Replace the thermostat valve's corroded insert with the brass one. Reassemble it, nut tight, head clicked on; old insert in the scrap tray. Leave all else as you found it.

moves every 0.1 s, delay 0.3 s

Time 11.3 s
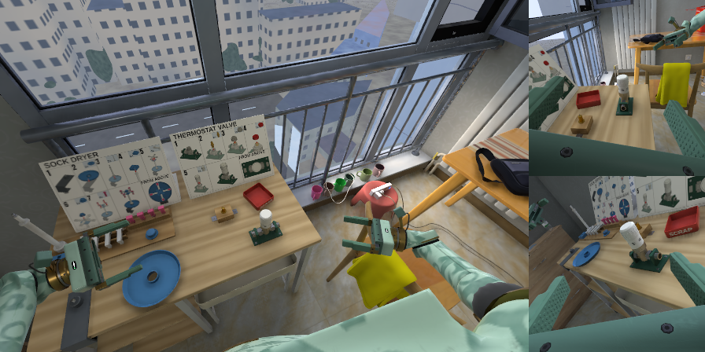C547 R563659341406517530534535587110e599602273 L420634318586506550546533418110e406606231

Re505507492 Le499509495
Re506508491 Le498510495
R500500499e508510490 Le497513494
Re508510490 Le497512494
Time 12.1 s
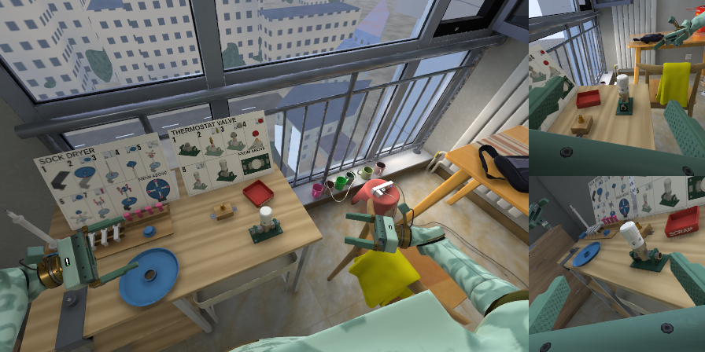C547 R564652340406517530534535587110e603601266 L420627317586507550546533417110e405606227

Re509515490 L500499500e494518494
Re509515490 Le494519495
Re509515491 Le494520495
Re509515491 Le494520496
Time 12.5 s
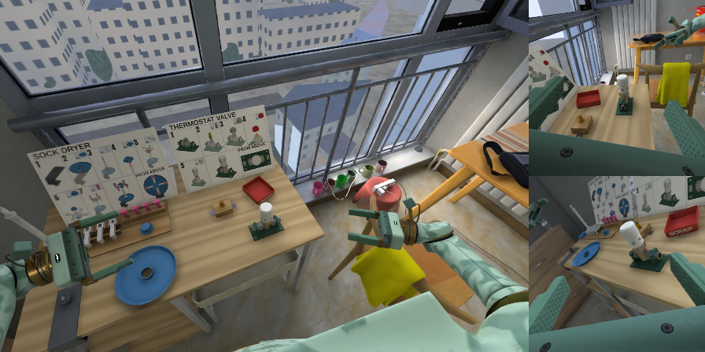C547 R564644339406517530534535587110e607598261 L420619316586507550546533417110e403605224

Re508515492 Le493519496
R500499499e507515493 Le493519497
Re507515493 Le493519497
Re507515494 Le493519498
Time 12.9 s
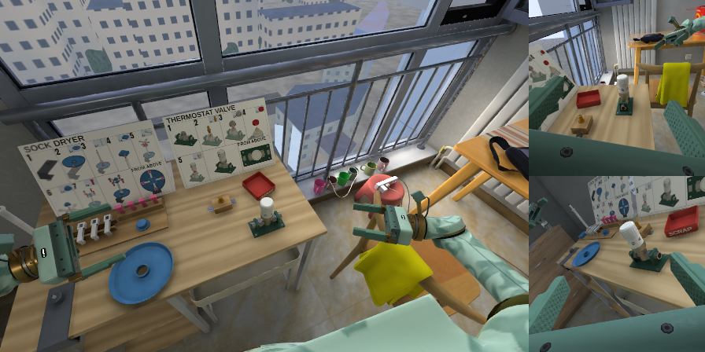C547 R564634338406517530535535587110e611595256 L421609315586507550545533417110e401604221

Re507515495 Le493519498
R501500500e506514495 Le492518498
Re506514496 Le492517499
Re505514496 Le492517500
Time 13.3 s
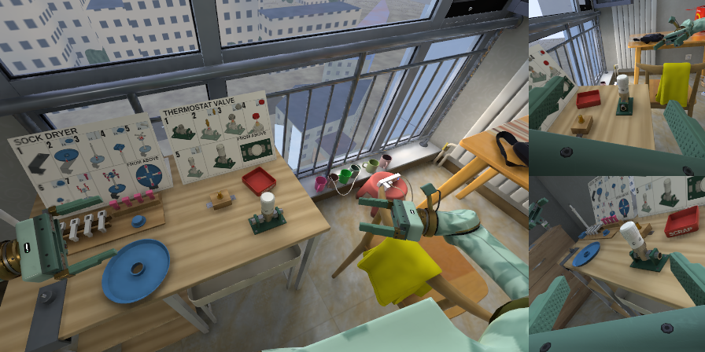C547 R565625336406517530534535587110e615592251 L421600313586507550545533417110e398603218

Re505514496 Le492517500
Re505514497 Le492517500
R500500499e505514497 Le492517501
Re504514497 Le492517501
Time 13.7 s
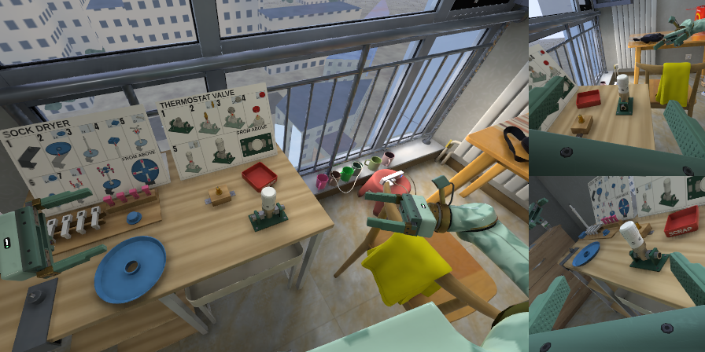C547 R566616333406517530534535587110e618589247 L422591311586507550546533417110e395600215

Re504514497 Le492517502
R500500500e503514498 Le492516502
Re502512499 L501500500e493513501
Re501510499 Le494510501
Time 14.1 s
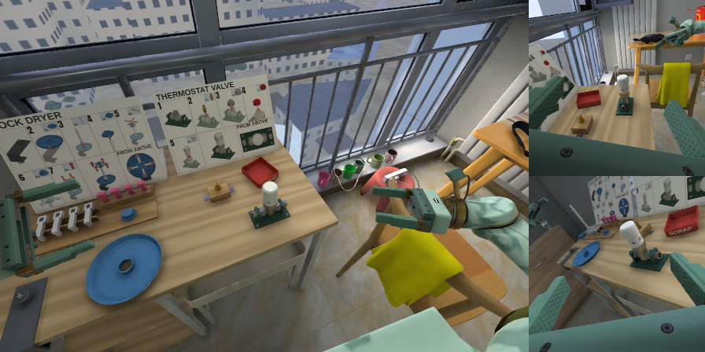C547 R567607330406517530534535587110e621585243 L423581308586507550546533417110e393598213

Re501508499 L500500499e496509501
Re501507499 Le497508501
Re501506500 Le497506501
R500501500 L500501500
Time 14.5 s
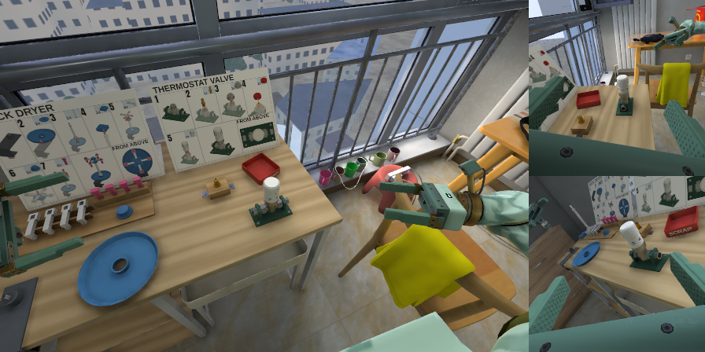C547 R567600328406517530534535587110e622583240 L424575306586507550546533417110e391596212

Re500503500 Le498504500
hold
hold
hold
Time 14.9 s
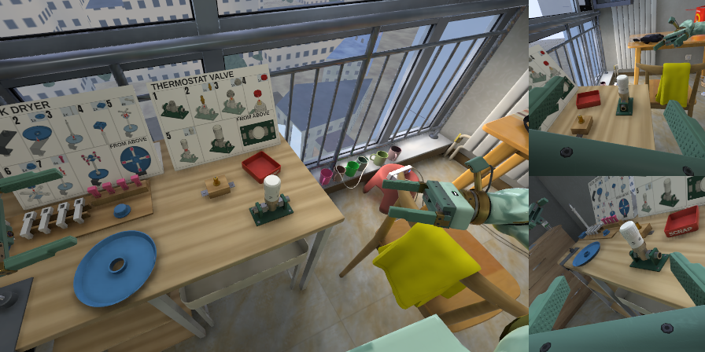C547 R567598327406517530534535587110e623582239 L424573305586507550545533417110e390595212

hold
L509503505499500501500
L519507511497500502496
L530510517494499504500
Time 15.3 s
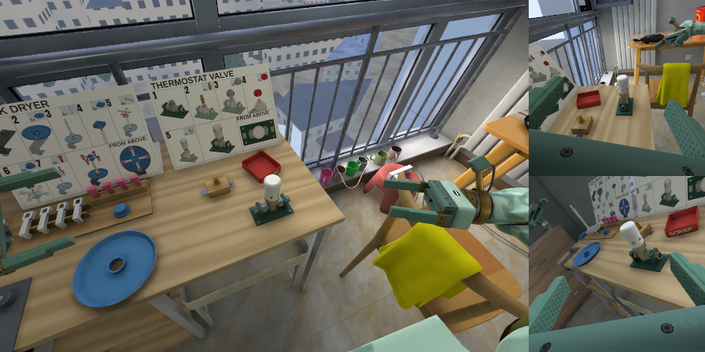C547 R567597327406517530534535587110e623582239 L424572305586507550545533417110e390595211

L538513522492499505497e505504522
L543515524492499506500e508505528
L545516526491499506500e509505532
L544516526491499506500e510504533
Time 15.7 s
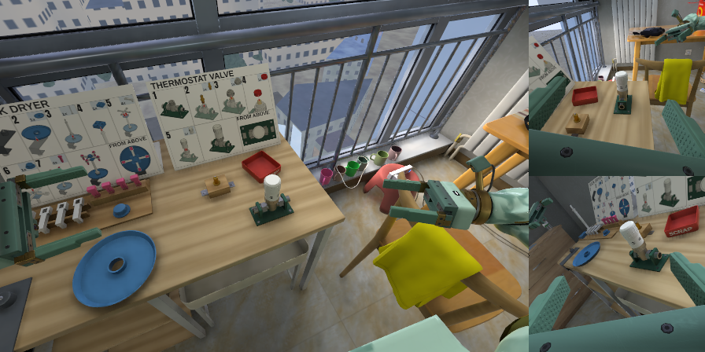C547 R567597327406517530534535587110e623582239 L435576311586515550544529415103e391596217

L544516526491499506495e513503536
L544516525491499506500e516502536
L544516525491499506500e519501537
L545517526491499506500e522500538
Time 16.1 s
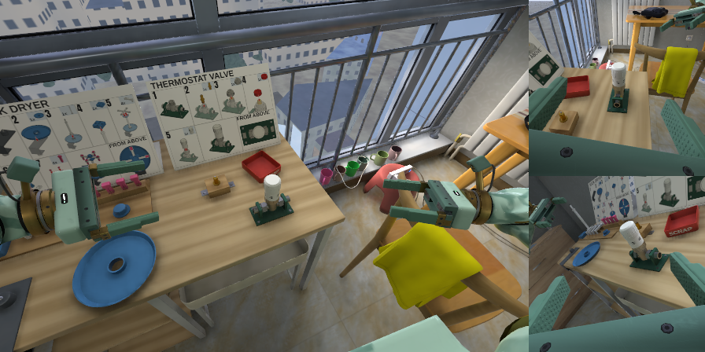C547 R567597327406517530534535587110e623582239 L454583322584528547542522412098e396598231

L544517526491499506497e525499537
L544518525491499506500e528498536
L544518525491498506500
L544519525491498506500
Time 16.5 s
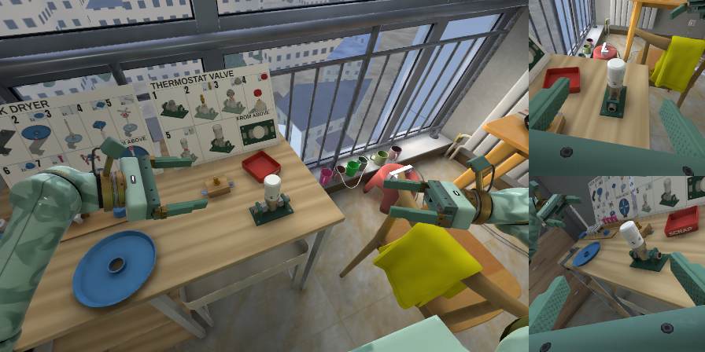C547 R567597327406517530534535587110e623582239 L472590332581540543541514410095e405598247

L543520525491499507500
L541520523492499506500
L538521521492499506500
L527519515494499504500
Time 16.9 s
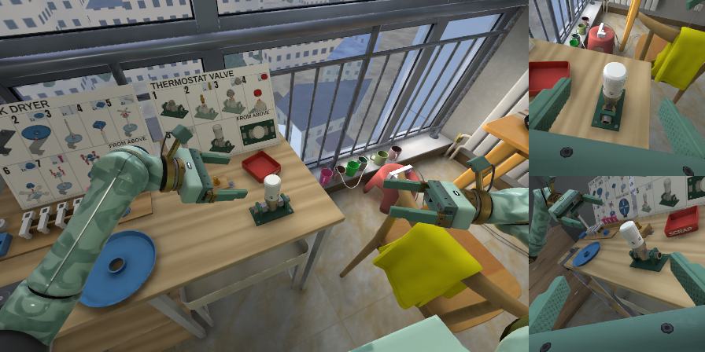C547 R567597327406517530534535587110e623582239 L490598342576552538541506409095e417595262

L517515509496499503500
L507508504
L502503501
hold
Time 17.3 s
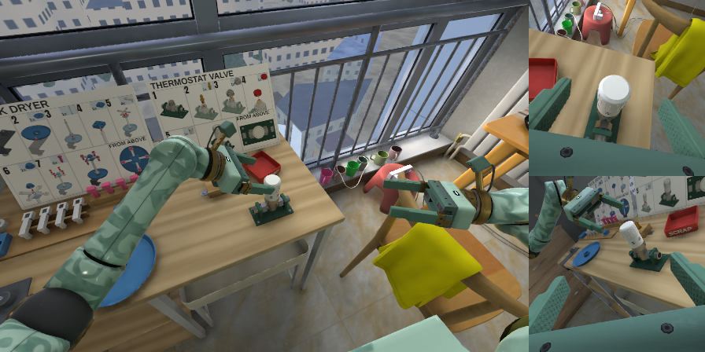C547 R567597327406517530534535587110e623582239 L502605349573560534542500409095e428592270

hold
L505508502500500500489
L511518505500500500474
L519529508
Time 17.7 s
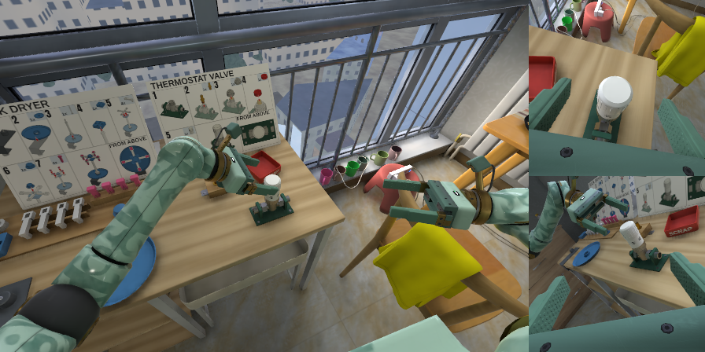C547 R567597327406517530534535587110e623582239 L503606350572560534542500409095e429592270

L522534509
L518530507500500501500
L511523504
L505512502
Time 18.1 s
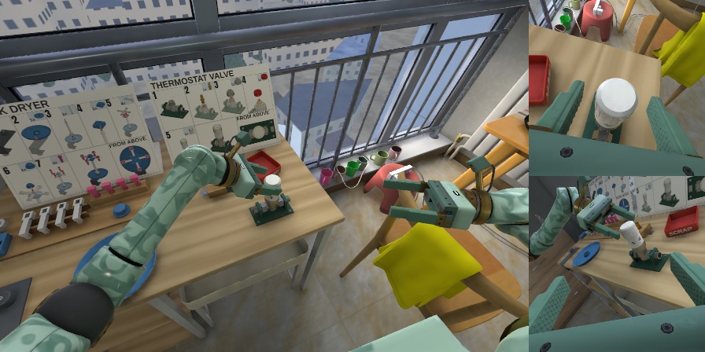C547 R567597327406517530534535587110e623582239 L510617352572560533542500409069e437592271

hold
hold
L499500500500500500460
L499500500500500500460
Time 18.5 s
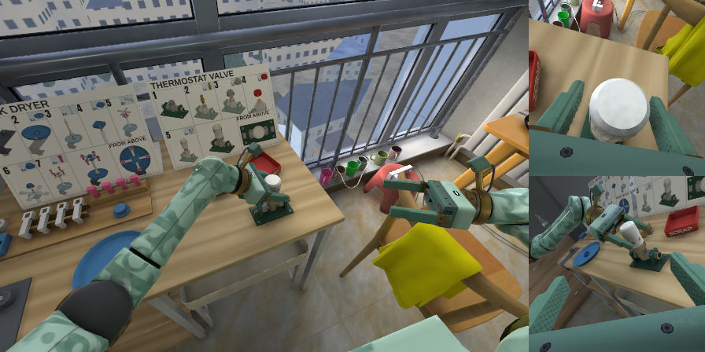C547 R567597327406517530534535587110e623582239 L513623354572561533542500409069e441592271

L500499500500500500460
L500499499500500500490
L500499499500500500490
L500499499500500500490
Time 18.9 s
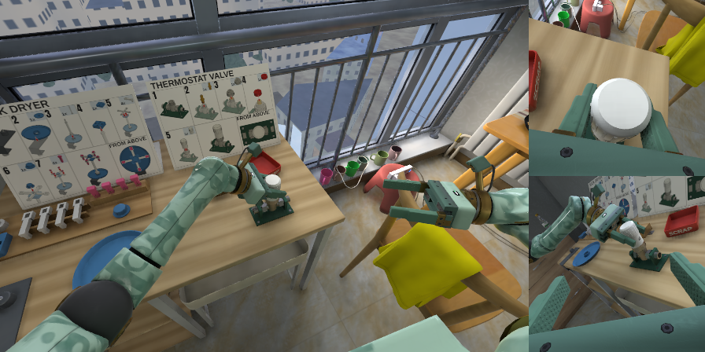C547 R567597327406517530534535587110e623582239 L513623354572561533542500409043e441592271

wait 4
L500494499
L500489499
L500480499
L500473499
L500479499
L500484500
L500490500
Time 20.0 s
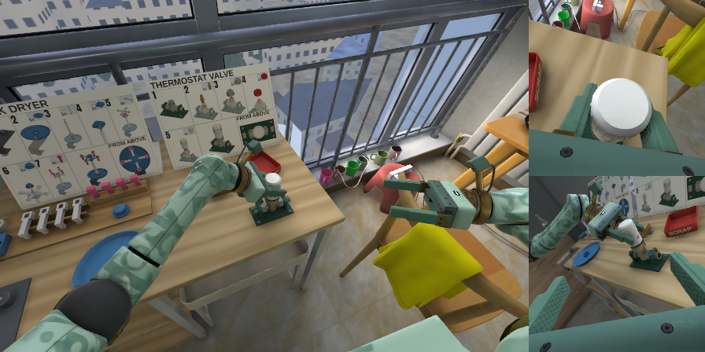C547 R567597327406517530534535587110e623582239 L513618354572561533542500409044e439591272

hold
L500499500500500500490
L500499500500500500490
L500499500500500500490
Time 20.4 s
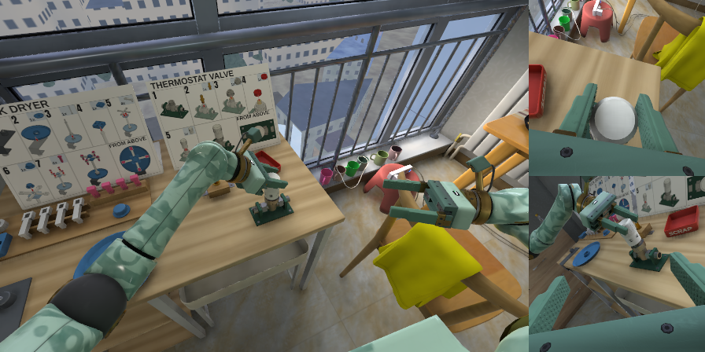C547 R567597327406517530534535587110e623582239 L513612354572561533542500409043e439590273

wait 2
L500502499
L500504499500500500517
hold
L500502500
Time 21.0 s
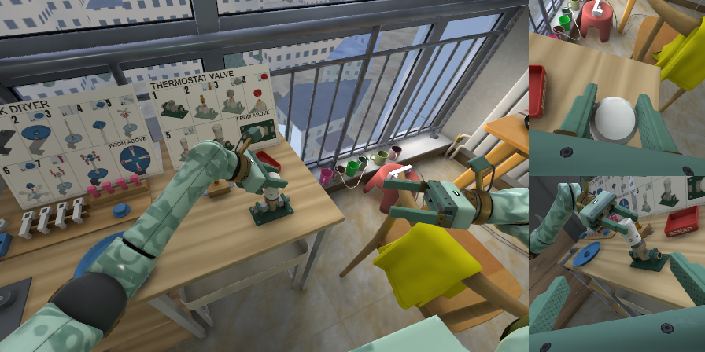C547 R567597327406517530534535587110e623582239 L513612354572561533542500409043e439590273

hold
L499501500
L499504500
L500509500
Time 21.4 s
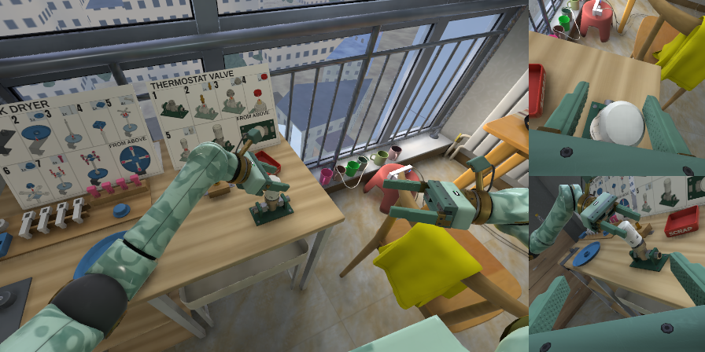C547 R567597327406517530534535587110e623582239 L513613354572561533542500409060e439590273

L500513500500500500503
L500515499
L499514499
L500509499
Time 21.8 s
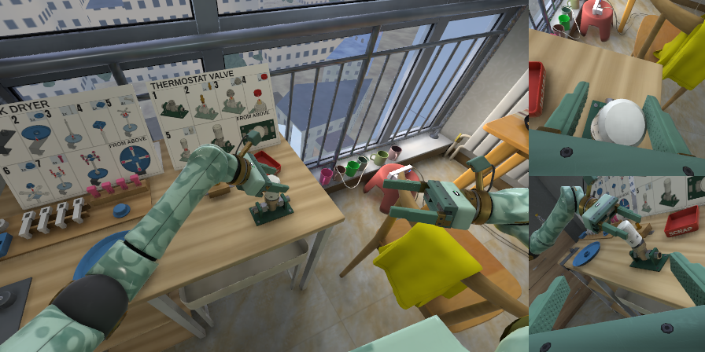C547 R567597327406517530534535587110e623582239 L513616354572561533542500409060e440591272

L500504500
hold
hold
L500499499501500500460
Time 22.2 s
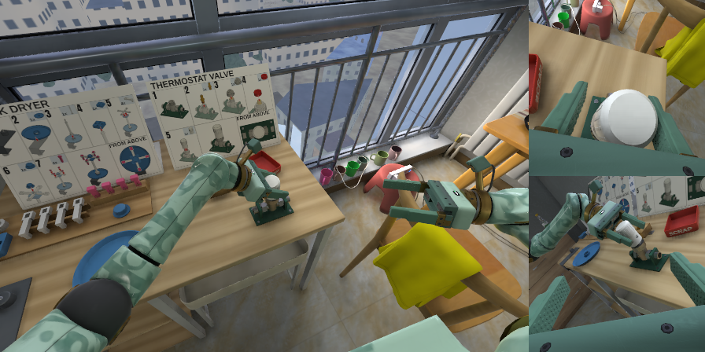C547 R567597327406517530534535587110e623582239 L513621354572561533542500409063e441592271

L500499499501500500460
L500500500500500500460
L500500500500500500490
L500500500500500500490
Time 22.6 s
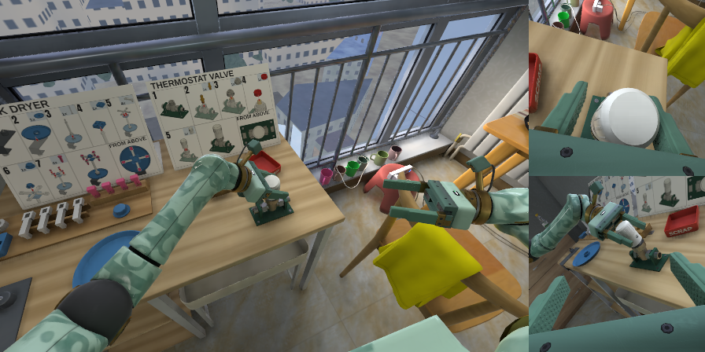C547 R567597327406517530534535587110e623582239 L513621354572561534542500409048e440592271

L500500500500500500490
hold
hold
hold
hold
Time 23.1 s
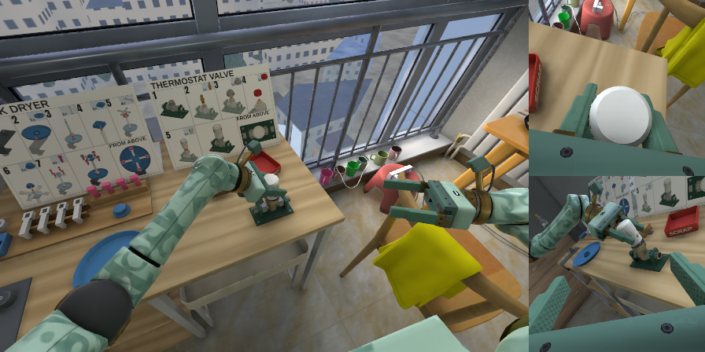C547 R567597327406517530534535587110e623582239 L513621354572561533542500409043e441592271

L500500500498500503500
L501499501497500507500
L501494501497500508500
L501486500497500507500
L501480500
L501477499
L500484499
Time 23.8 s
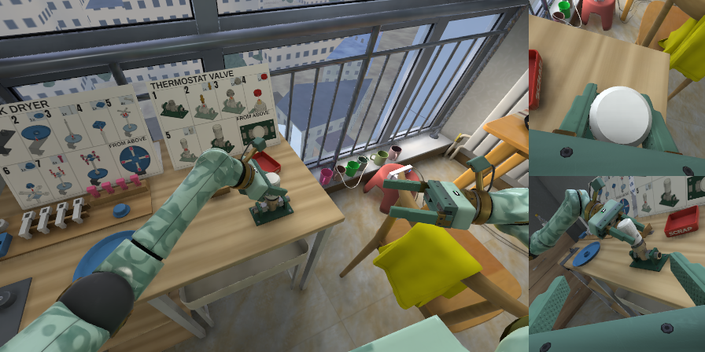C547 R567597327406517530534535587110e623582239 L513620354567568531542500409043e441588275

hold
hold
hold
L497502510500498500500
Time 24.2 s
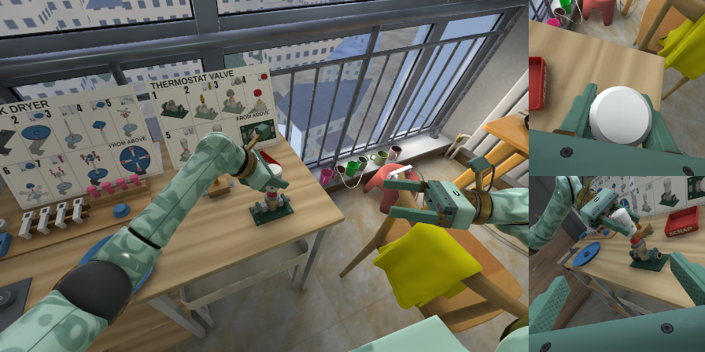C547 R567597327406517530534535587110e623582239 L514613354565570530542500409043e441586276

L491503518500497500500
L474503518500495501500
L457502512500493500500
L445501503501492500500
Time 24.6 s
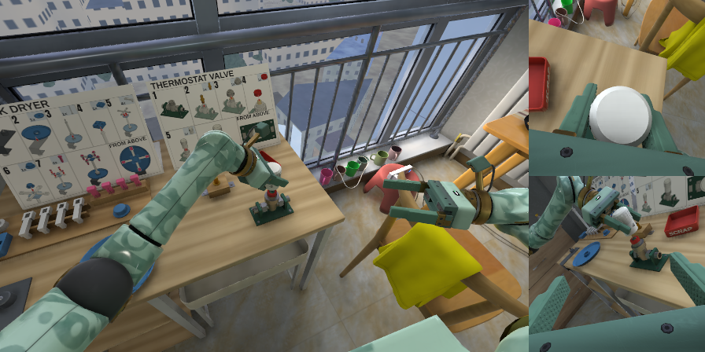C547 R567597327406517530534535587110e623582239 L512614358565570531544500410043e442584278

L441503496500492500500
L442507492500492500500
L443511489500492500500
L446518488500492500500
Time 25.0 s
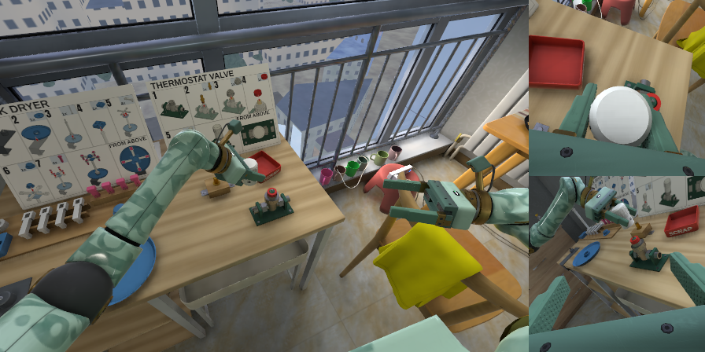C547 R568597327406517530534535587110e623582239 L492615360560570538553500415043e430588274

L448527488500492500500
L458537490500492500500
L468544492500492500500
L480544494500493500500
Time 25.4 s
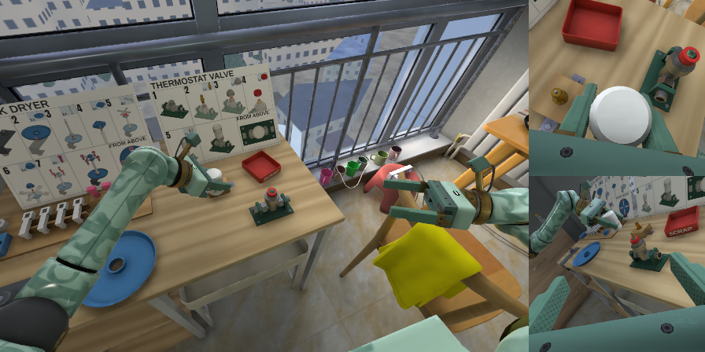C547 R568597327406517530534535587110e623582239 L469622356556570545563500422043e417594263

L489538497500494500500
L497526499
L500516500
L500507499
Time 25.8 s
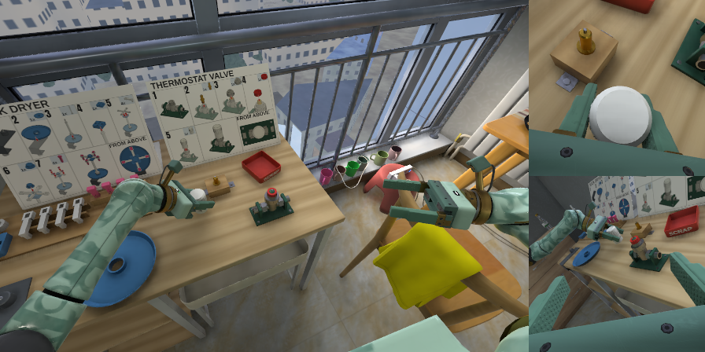C547 R568597327406517530534535587110e623582239 L459640354551570550570500429043e416599255

L500502499
hold
hold
L500501500500500501520
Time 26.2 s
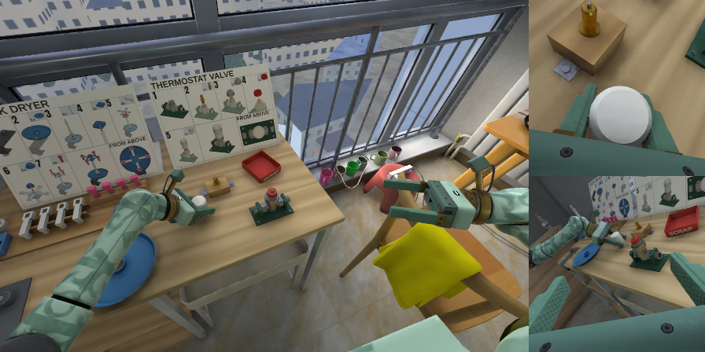C547 R567597327406517530534535587110e623582239 L459644354551570551571500429043e417600255

L500500500500500501526
hold
L500497499
L500489499
L501479499
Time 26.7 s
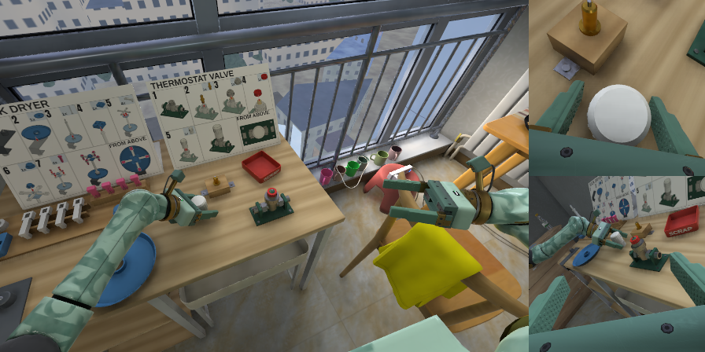C547 R567597327406517530534535587110e623582239 L459644354550570551571500429069e418600255

L504469500500502499500
L510464500500504499491
L523462500501506499500
L537465499501508498492
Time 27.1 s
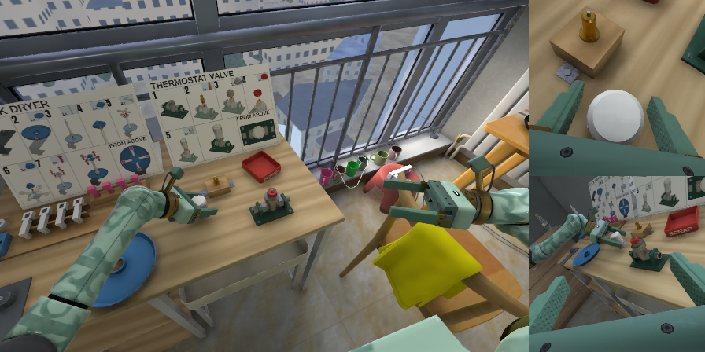C547 R567597327406517530534535587110e623582239 L460638353550570551571501429069e416599255

L545469499501509498500
L550473499501510498493
L551479499501510498500
L553483499502510498500
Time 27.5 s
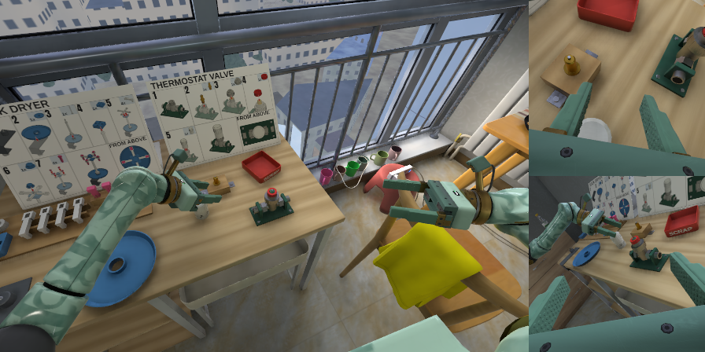C547 R567597327406517530534535587110e623582239 L470623353556569546564500423054e418596261

L554489498502509498500
L553495498501509498500
L544507498501508498500
L532518499501507498500
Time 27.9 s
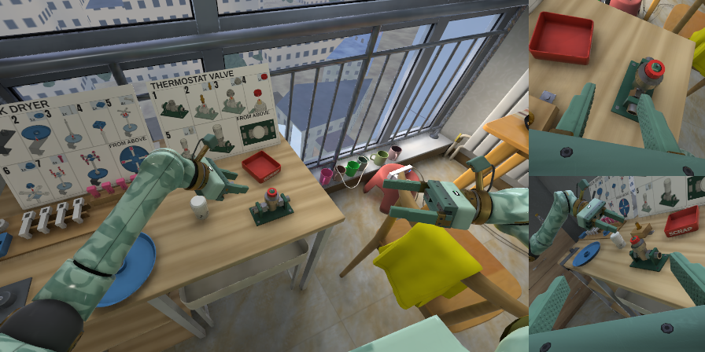C547 R567597327406517530534535587110e623582239 L492615353564566539552500415047e428593268

L517523499501505499500
L505520499
L499513499
hold
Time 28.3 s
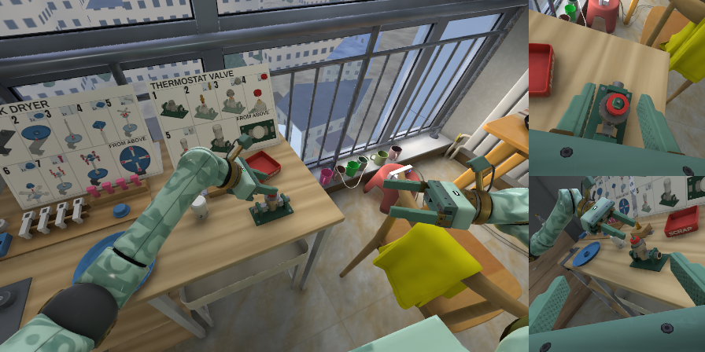C547 R567597327406517530534535587110e623582239 L509619352570564533543500410047e438593270

hold
hold
hold
hold
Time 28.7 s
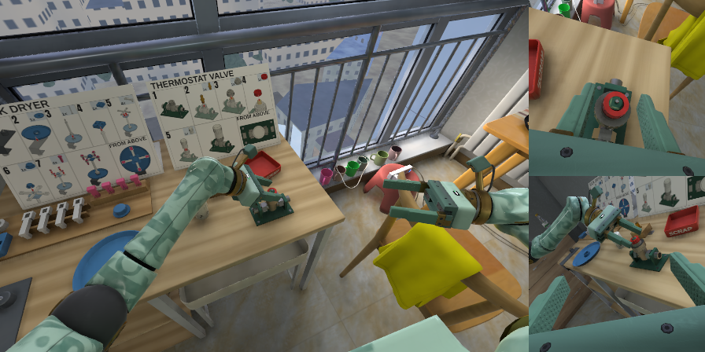C547 R567597327406517530534535587110e623582239 L509624352570564532542500409047e439594270

hold
L499499499
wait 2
L500500500
L500500500500500500460
L500499500500500500460
L500499500500500500462
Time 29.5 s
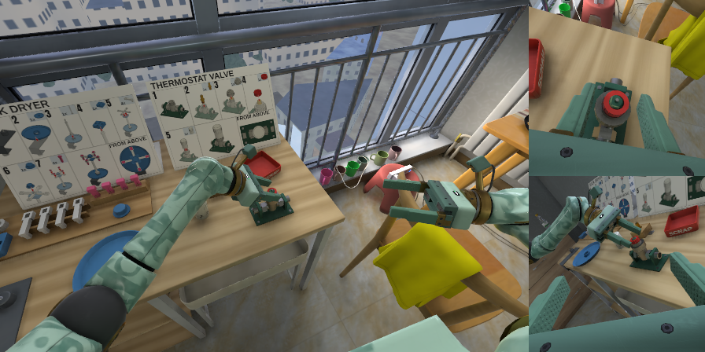C547 R567597327406517530534535587110e623582239 L509624352570564532542500409047e438594269

hold
L500498500
L500491499
L500484499
L500481500
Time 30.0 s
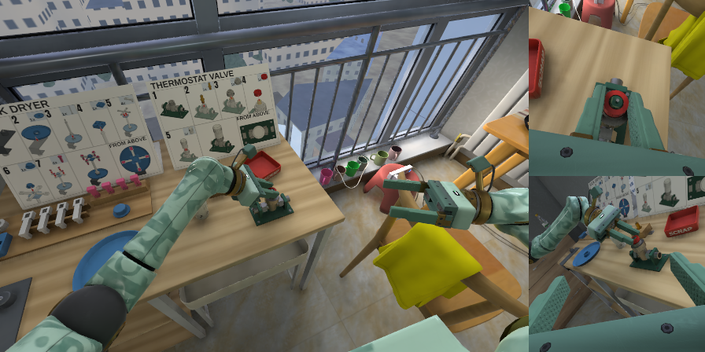C547 R567597327406517530534535587110e623582239 L509624352570564532542500409025e438594270

L500482500
L500487500
hold
hold
